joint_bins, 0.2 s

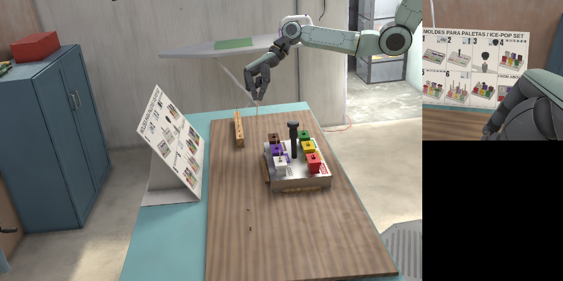R joints -4 16 86 33 -67 1, 664 197 214, -10 54 -84, 98 19 0, 0, tips 19 44 149, 23 59 149, 8 53 77, -14 50 69. Torso joints 827. Base. Camera 205 1487 724, 41 -80 -44, -91 -40 -12

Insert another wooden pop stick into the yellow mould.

120 108 159 121 122 142 1 129 128 127 128 128 128 128 128 127 128 128 128 128 128 128 128
